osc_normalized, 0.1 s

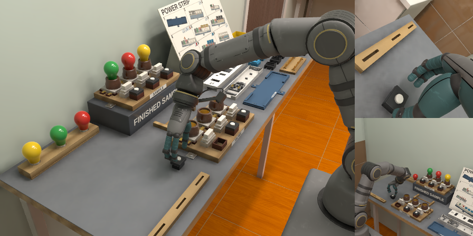R 463 116 51, -1 0 -100, -2 100 0, 45, tips 12 11 105, 20 68 105, 5 68 105. Base. Camera 119 680 578, 44 -71 -54, -85 -53 0

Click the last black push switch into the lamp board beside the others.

[0.000, 0.004, -0.003, 0.000, 0.000, 0.000, -0.12, 0.000, 0.000, 0.000, 0.000, 0.000, 0.000, 0.000, 0.000, 0.000, 0.000, 0.000, 0.000]
